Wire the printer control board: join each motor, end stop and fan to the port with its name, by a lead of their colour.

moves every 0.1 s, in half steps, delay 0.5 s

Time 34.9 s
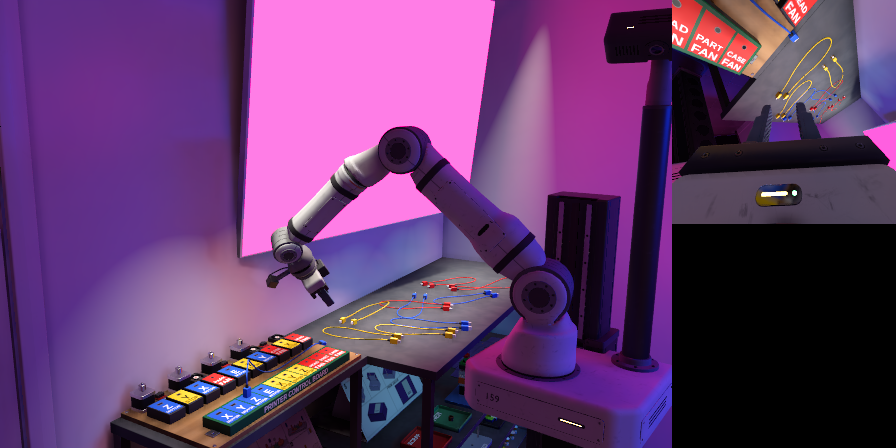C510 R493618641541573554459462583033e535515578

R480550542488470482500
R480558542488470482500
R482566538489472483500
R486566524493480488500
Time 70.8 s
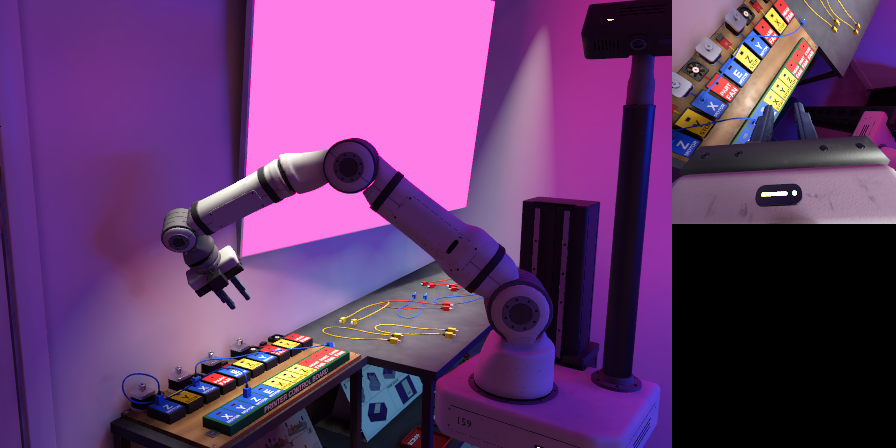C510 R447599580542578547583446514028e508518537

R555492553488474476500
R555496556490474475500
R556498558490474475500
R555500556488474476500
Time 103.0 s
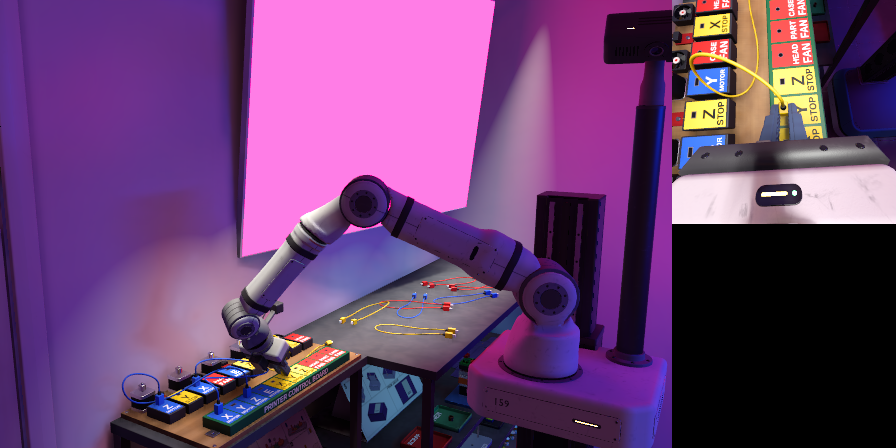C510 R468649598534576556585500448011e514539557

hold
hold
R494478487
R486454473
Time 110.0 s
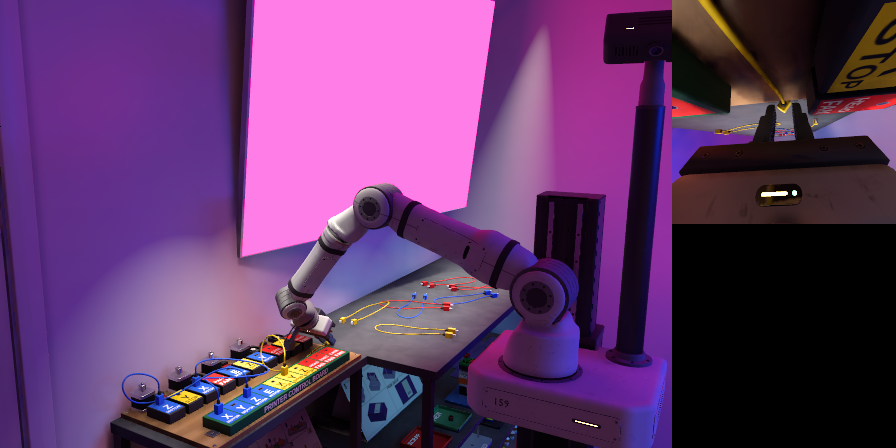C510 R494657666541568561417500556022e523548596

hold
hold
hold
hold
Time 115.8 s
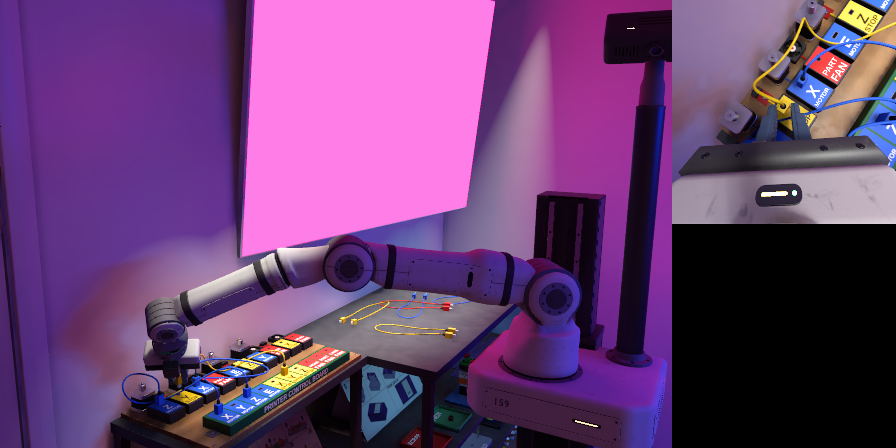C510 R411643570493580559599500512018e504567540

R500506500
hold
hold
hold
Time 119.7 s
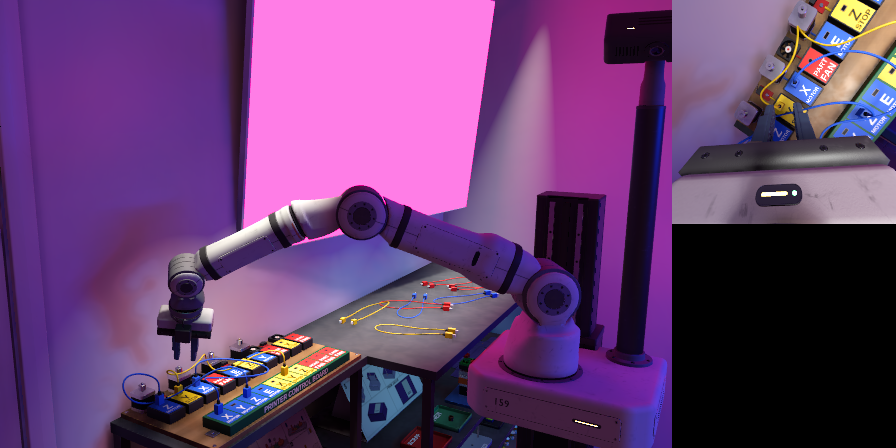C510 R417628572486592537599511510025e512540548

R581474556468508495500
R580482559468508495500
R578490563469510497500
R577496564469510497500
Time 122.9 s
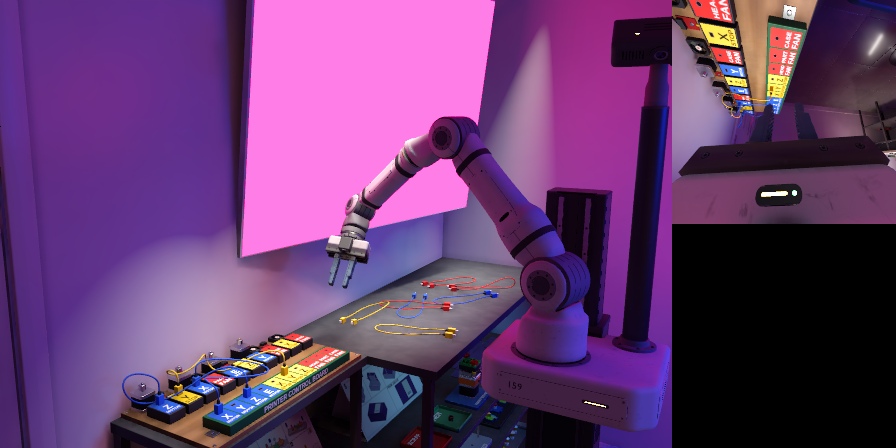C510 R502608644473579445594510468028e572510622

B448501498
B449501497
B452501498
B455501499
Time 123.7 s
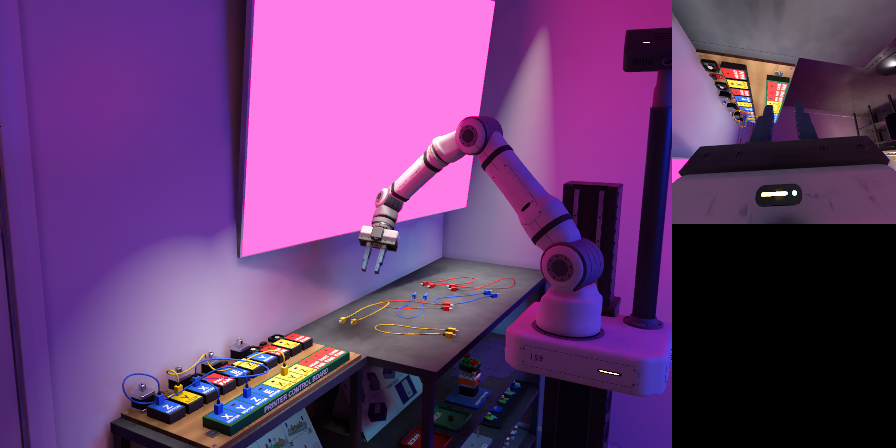C510 R526608682472578445594510467028e596510659

B475501502
B481501502
B486501502
B492501502
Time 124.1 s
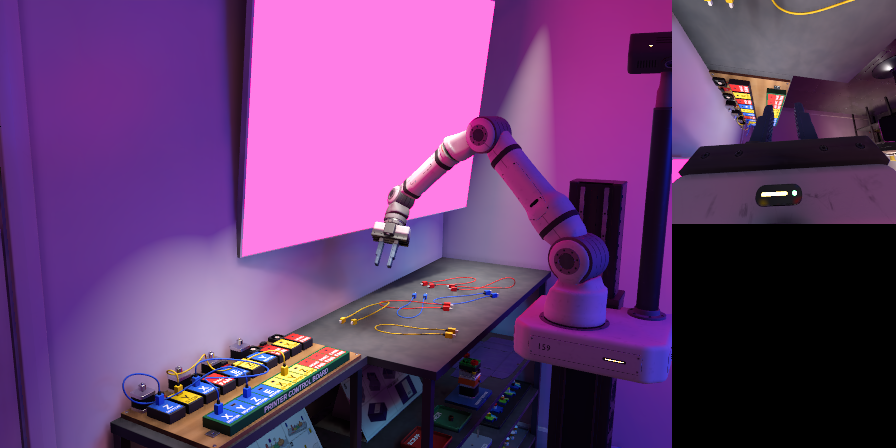C510 R535608696472579445594510467028e603510671

hold
hold
R497502500508494501500 B500500500
R498504501515488503500
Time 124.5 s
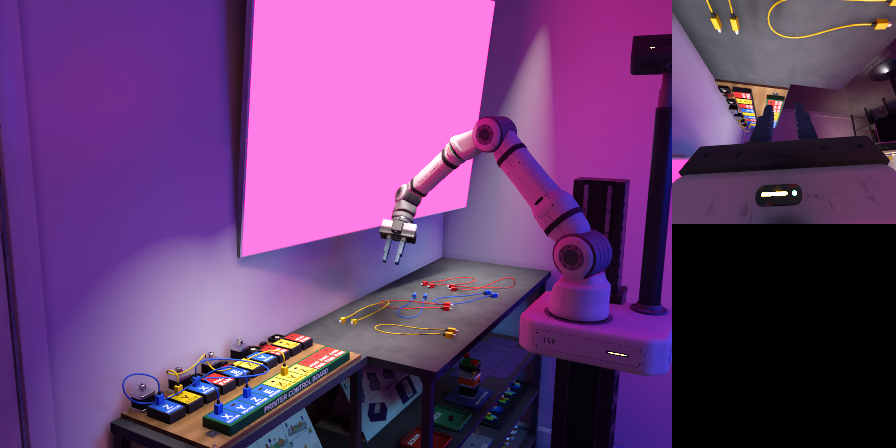C510 R541608706472579445594510467028e609510680

R497506502522480505500
R497508502525476506500
R495508504528476506500
R495508504528474506500
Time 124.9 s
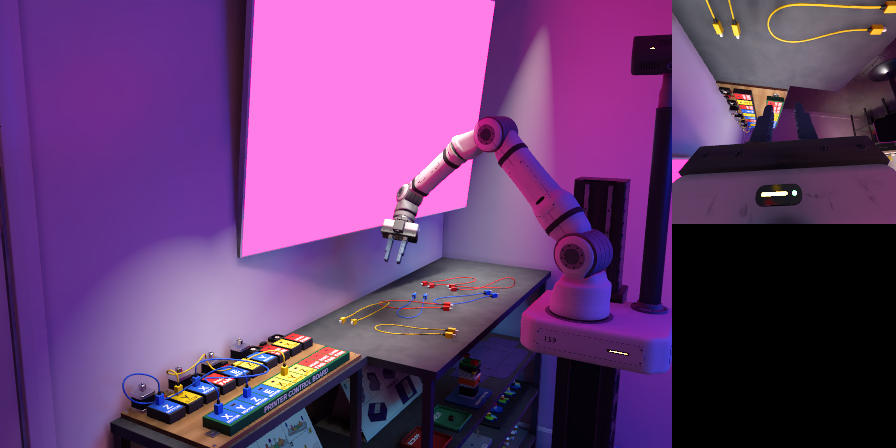C510 R542608707472579445594510467028e610510682

R495506504527472504500
R495508504527472504500
R495508504527472504500
R495508504527472504500
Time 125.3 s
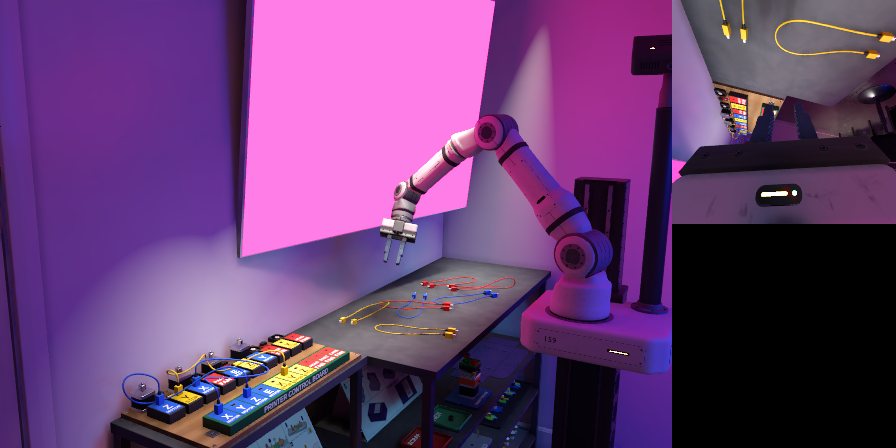C510 R541609708476585454597517481028e609508679

R495506504525472503500
R495508504524472504500
R495508504524470504500
R495506504522470503500
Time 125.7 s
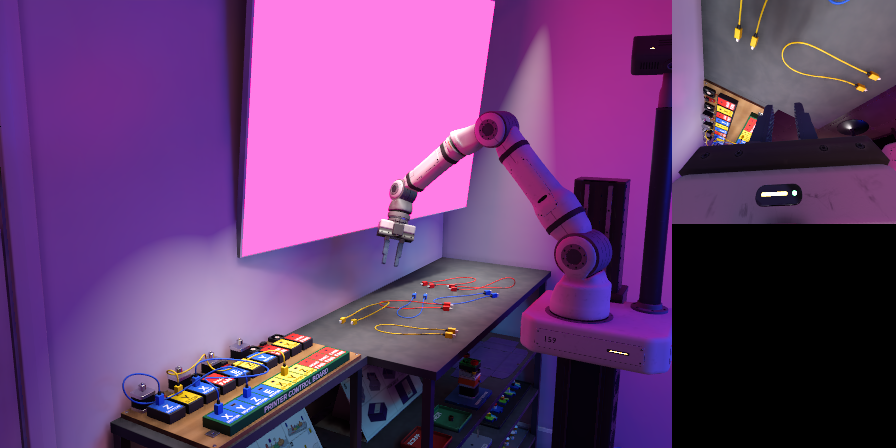C510 R540611709481592467597522505028e609506675

R495506504522470503500
R494508502522468503500
R495508504522468503500
R495508504521468501500
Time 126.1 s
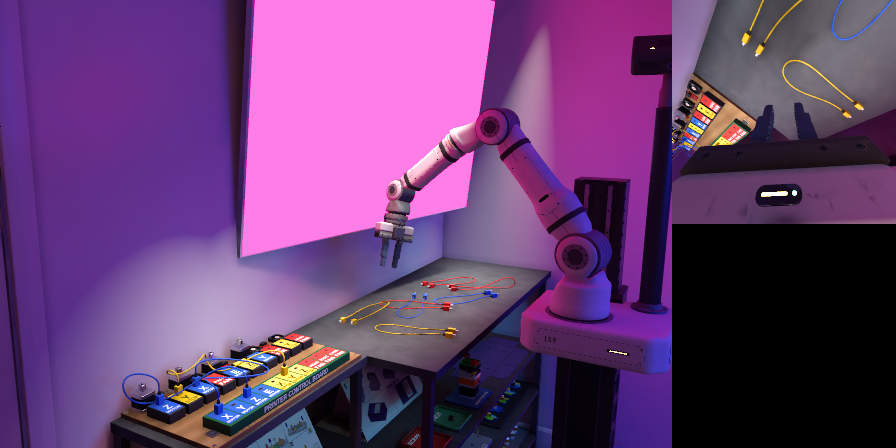C510 R539613710483597481593522530028e608504671

R495506504521468501500
R494506502521468501500
R494506502521468501500
R494506505521468501500
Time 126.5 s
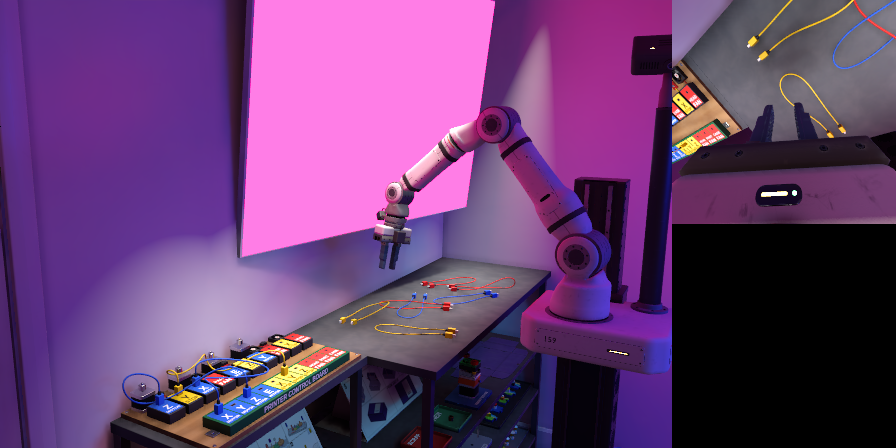C510 R538614710484599494582516554028e608503667

R495508504520468499500
R495508504518468501500
R495506504518466501500
R495506504518466501500
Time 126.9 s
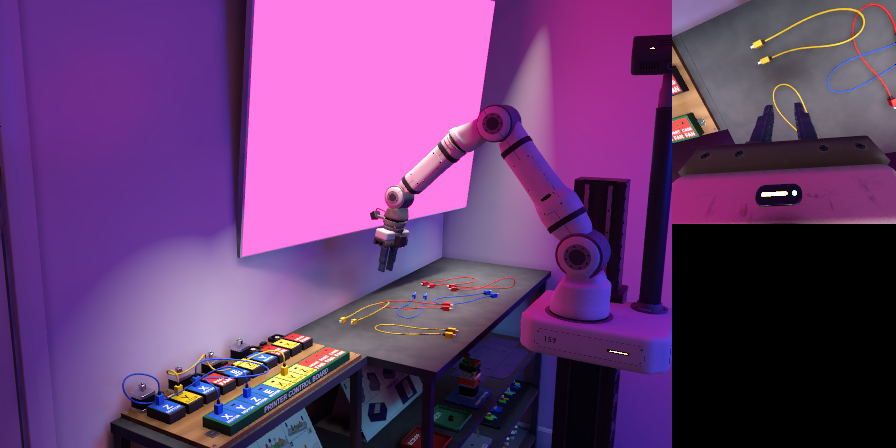C510 R537616711483598506567507574028e607502665

R493508503518466501500
R494508502519466498500
R495508504519468498500
R495508504518468501500
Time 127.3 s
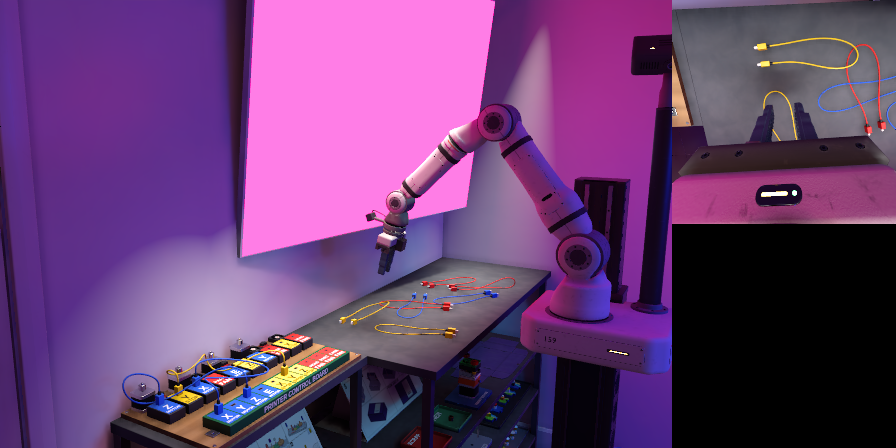C510 R535618712480597516546495588028e607501663

R494508505518466501500
R493506503517466499500
R494508502517466499500
R494508502517466499500
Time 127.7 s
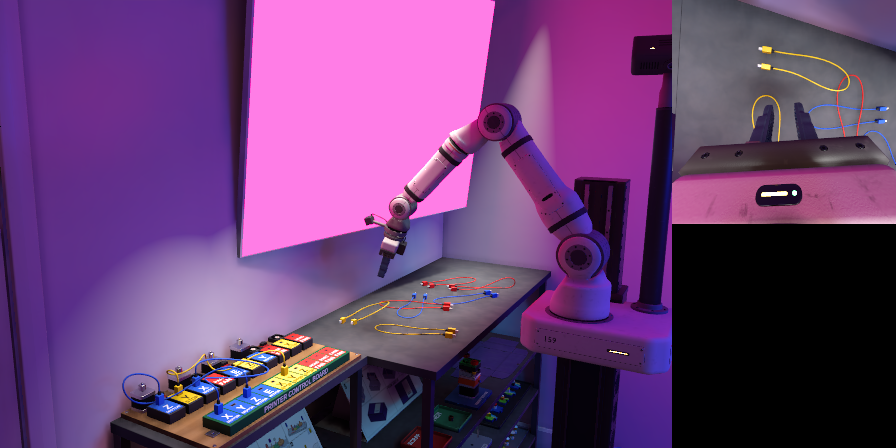C510 R534619713476594523522482596028e607501662

R495506504516466500500
R494506505516466500500
R494506505517464499500
R493508503517464499500
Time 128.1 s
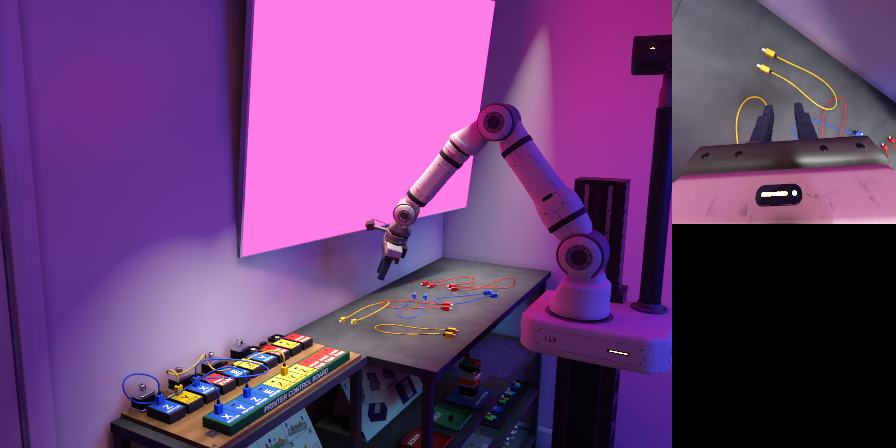C510 R532621713468590529495467594028e606501662

R493508503516466500500
R493508503514466502500
R493506503517466502500
R494508502517466502500
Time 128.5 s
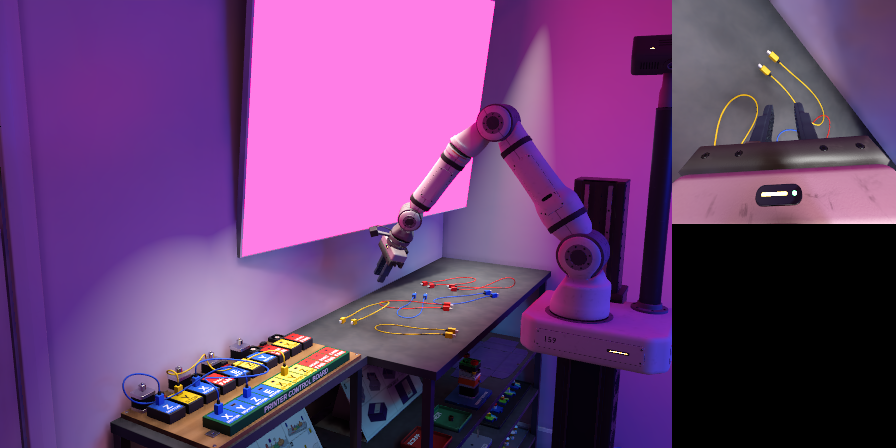C510 R531623714462587531474458587028e606502662

R494508502517466502500
R493508503515464503500
R493508503515464503500
R494508502515466503500
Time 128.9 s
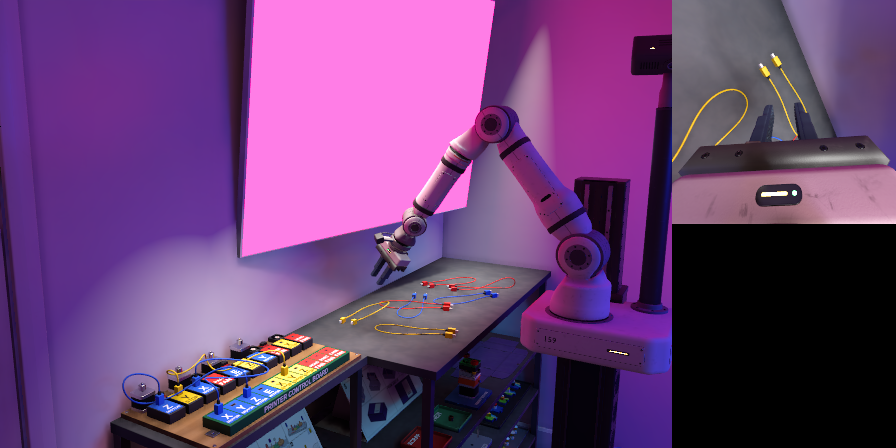C510 R530624715454583530453448571028e606503664

R493508503515466503500
R493508503515466503500
R493508503517466505500
R494508502515464506500
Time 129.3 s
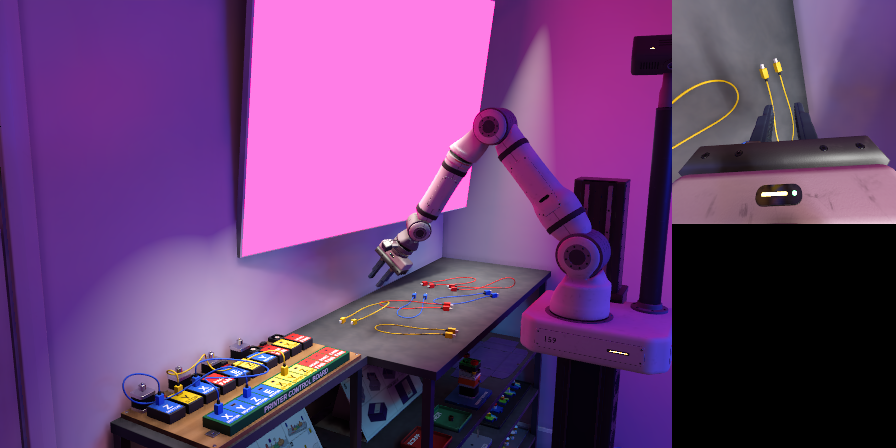C510 R528626715444579526436439547028e605505668

R493508503515464506500
R493508503516466508500
R493508501515466509500
R494508502515466509500
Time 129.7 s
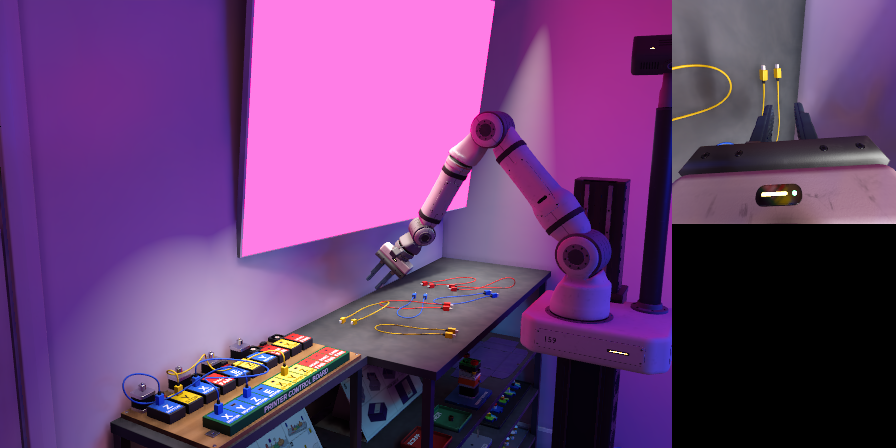C510 R527628716437575520429434525028e605507671

R493508503516466510500
R493508503516466510500
R494508502516468510500
R493508503516468510500
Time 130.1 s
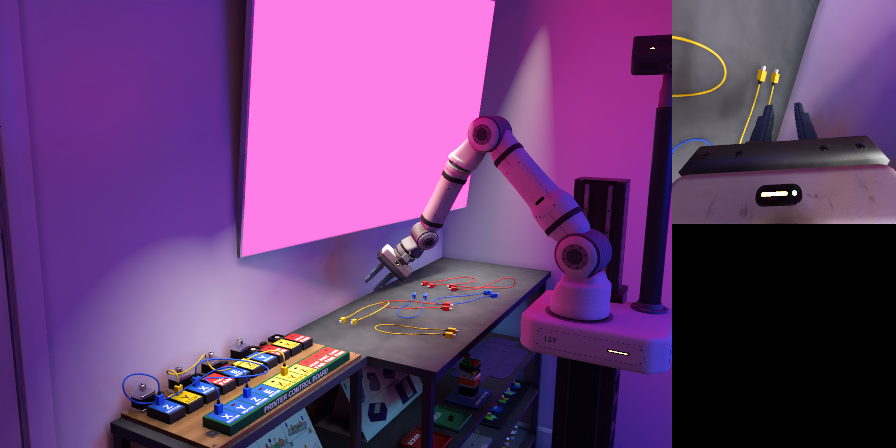C510 R525630716430570511429429498028e604510676

R494508502514466512500
R491508502516466513500
R494508502516468513500
R494508502516468513500
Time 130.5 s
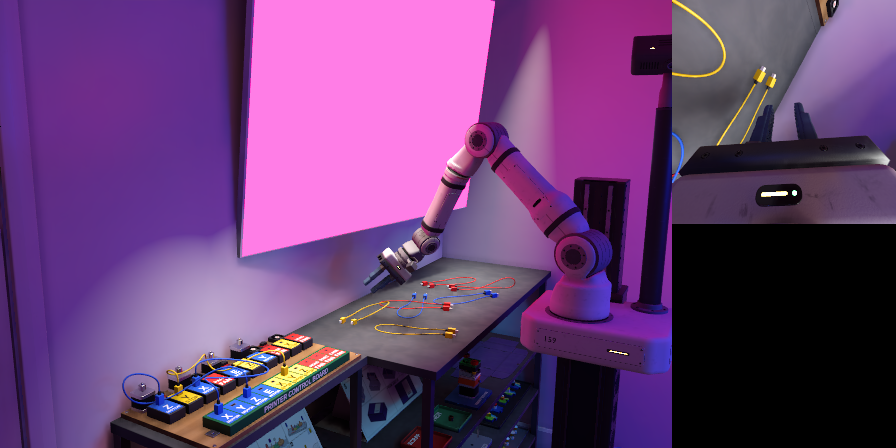C510 R524632717423564500438426472028e603514682

R494508502516468513500
R494508502514468514500
R494508502515468516500
R493508501515468516500
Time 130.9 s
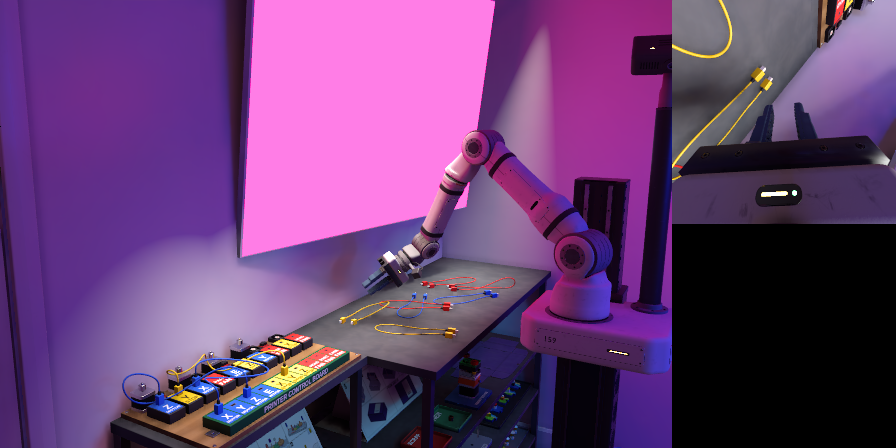C510 R522633717420558487455426450028e603520688

R493508501515470516500
R494506502515470516500
R496506501515470516500
R496508501517470518500
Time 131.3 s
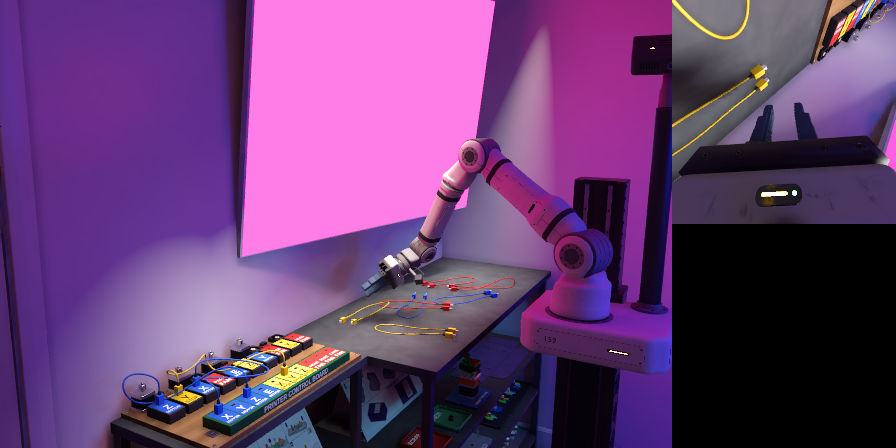C510 R521635718419552474476430433028e602526694

R494508502517468518500
R494508502515468516500
R494506502515470516500
R496506501517470518500
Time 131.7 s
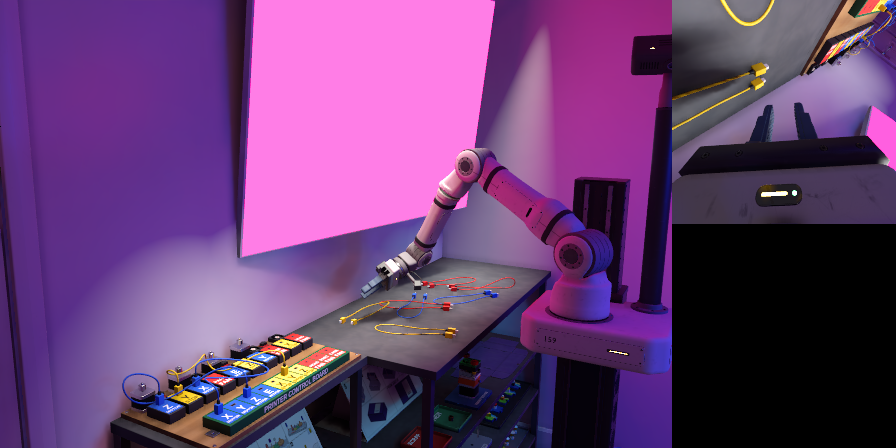C510 R520637718421546461501437422028e600534699

R496506501517470518500
R494508502517470518500
R494508502517470518500
R496508501514470517500
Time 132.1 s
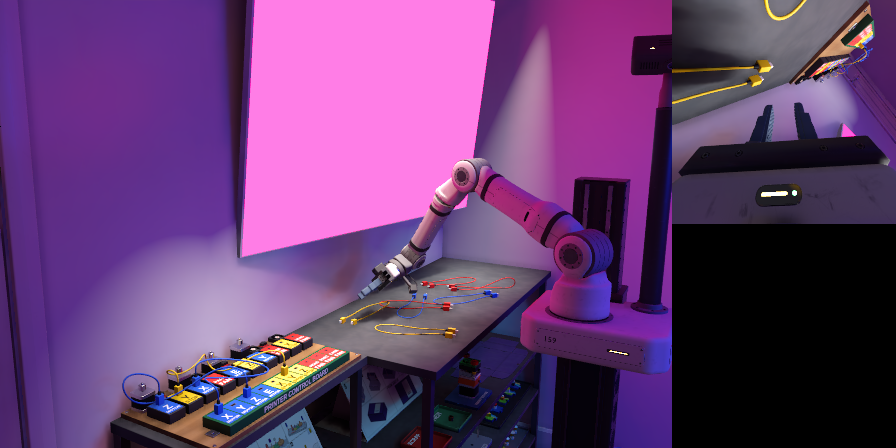C510 R519639719426542448528448419028e599541703

R496506501514470517500
R496506501515472516500
R497504500510482510500
hold
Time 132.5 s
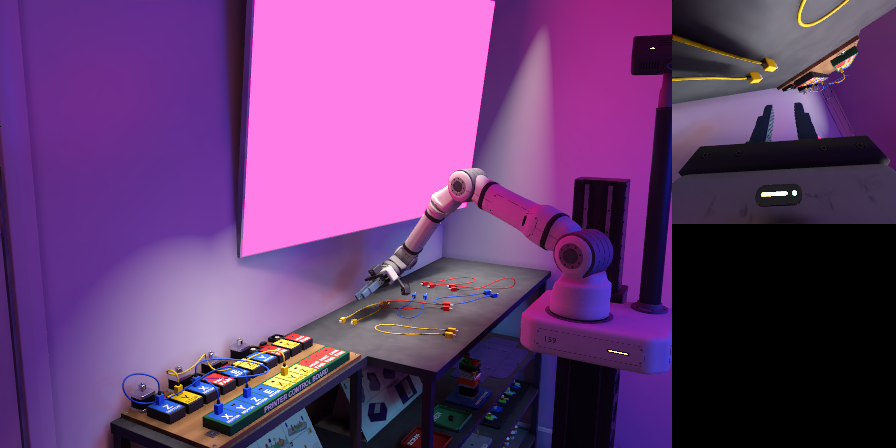C510 R518640719434540437552464422028e597549705

hold
R497506500506488508500
R496512501514476514500
R494522502515470516500
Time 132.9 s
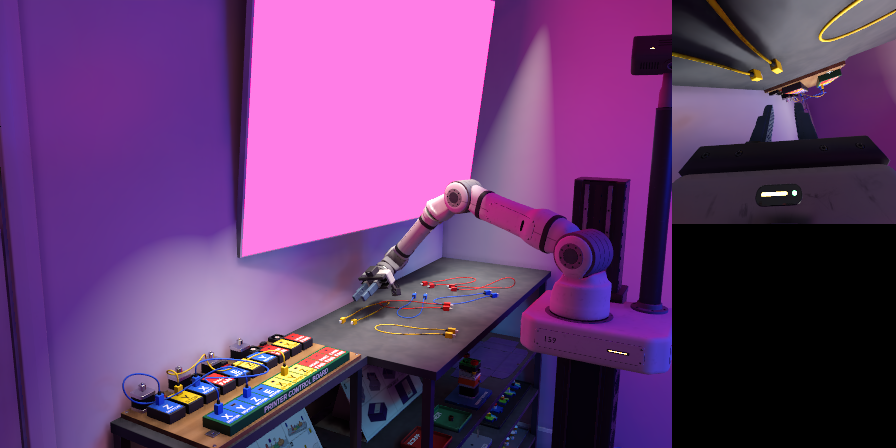C510 R517642720444540428571480433028e594558706

R497526502514472514500
R498536501510480510500
R497538500507490505500
R499526498502496503500
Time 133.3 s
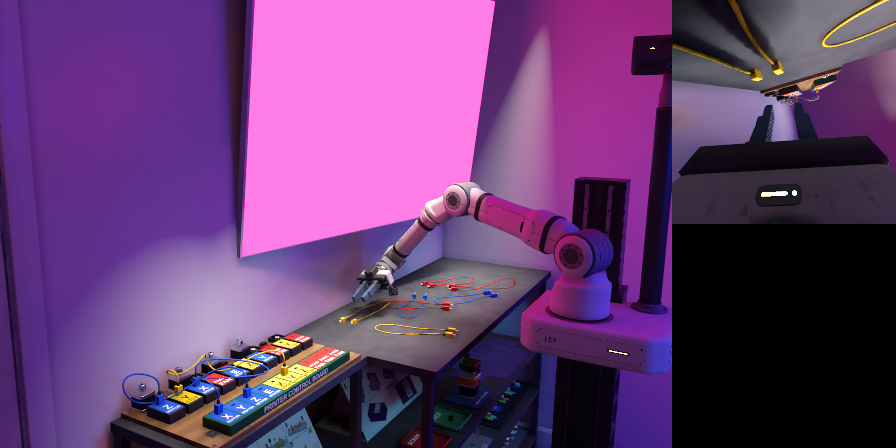C510 R517642719447541426576484437028e593560707

R500510500
hold
hold
R496508485502500499500
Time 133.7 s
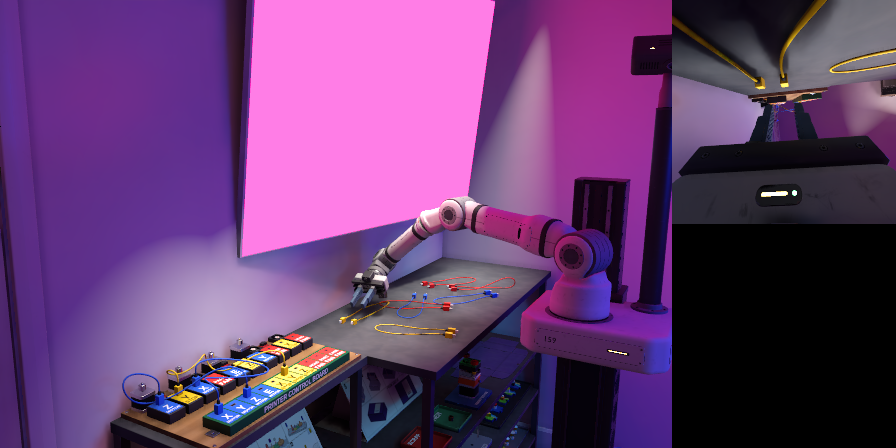C510 R516649720458544420588499453028e590573707

R492516471
R489520468502500499500
R491520476
R493518485
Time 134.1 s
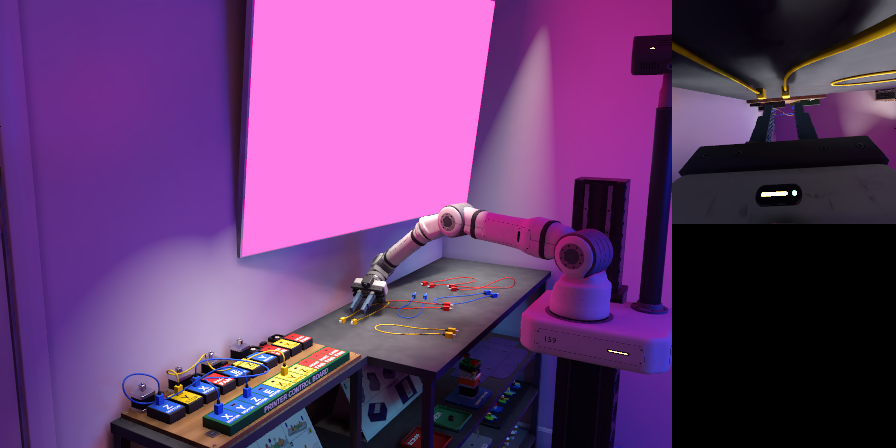C510 R516652720459544420589500454028e590575707

R494514487
R497508493
hold
hold
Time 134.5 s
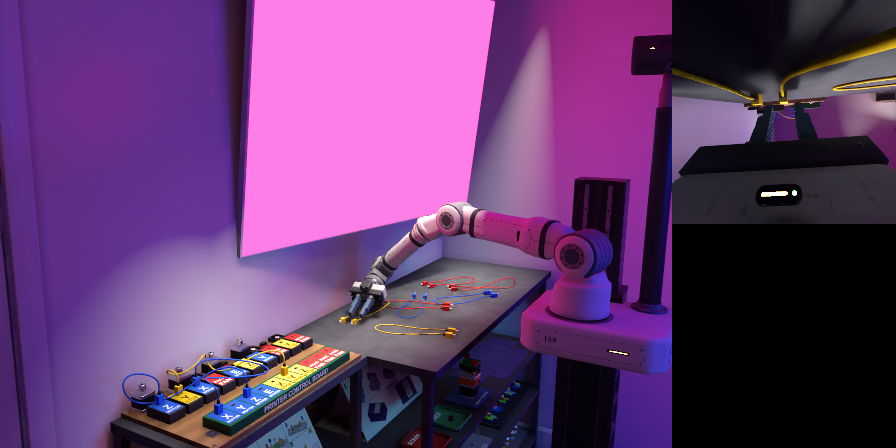C510 R514655715459545421589500454028e589574705

hold
R500500500500500500472
hold
hold
